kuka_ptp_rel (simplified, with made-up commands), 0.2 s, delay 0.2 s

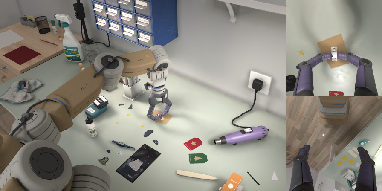R joints 141 -12 -90 83 -84 47 98, 283 20 263, 0 0 -100, 0 100 0, 126, tips 0 -74 146, 0 74 147. L joints 103 71 -123 40 -76 20 -74, 285 706 0, 0 0 -100, 69 72 0, 10, tips 0 14 130, 0 -12 131. Torso joints 384. Camera 422 -170 831, -17 76 -62, 98 15 -9

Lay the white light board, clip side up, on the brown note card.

R: PTP_REL {A1 -0.01, A2 0.05, A3 0.04, A4 0.08, A5 0.00, A6 -0.03, A7 0.05}
L: PTP_REL {A1 0.56, A2 0.11, A3 0.03, A4 0.17, A5 -0.46, A6 -0.36, A7 -0.11}
L: GRIP(12.5)
L: SET_thumb({thumb_x 0.0, thumb_y 5.5, thumb_z 2.0})
L: SET_index({index_x 0.0, index_y -7.0, index_z 2.1})
